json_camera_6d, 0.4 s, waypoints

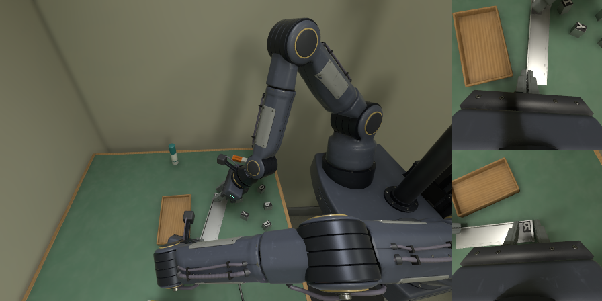R -26 147 801, -56 48 68, 25 -68 69, 32. L -79 271 695, 13 18 97, 97 16 -16, 2. Camera 1506, 0 -71 -71
{"right": {"position": [-0.026, 0.147, 0.801], "rotation": [-0.790, -0.555, -0.261, 0.253, -0.682, 0.686], "gripper": 0.032}, "left": {"position": [-0.079, 0.271, 0.695], "rotation": [0.188, -0.970, 0.156, 0.974, 0.163, -0.160], "gripper": 0.002}}

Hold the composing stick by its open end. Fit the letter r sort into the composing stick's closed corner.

{"right": {"position": [-0.026, 0.145, 0.799], "rotation": [-0.790, -0.555, -0.261, 0.253, -0.682, 0.686], "gripper": 0.032}, "left": {"position": [-0.079, 0.271, 0.693], "rotation": [0.189, -0.970, 0.155, 0.973, 0.164, -0.161], "gripper": 0.020}}
